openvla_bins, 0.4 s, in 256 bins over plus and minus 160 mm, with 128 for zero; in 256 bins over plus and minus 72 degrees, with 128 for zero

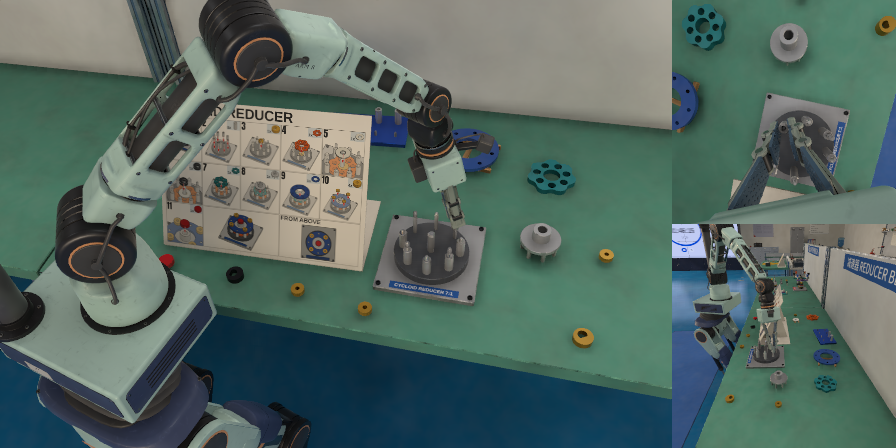R 222 -19 1252, 30 62 73, 20 70 -68, 14. Base. Camera 1024, -8 -67 -74

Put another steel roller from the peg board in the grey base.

129 143 144 128 128 128 0 128 128 128
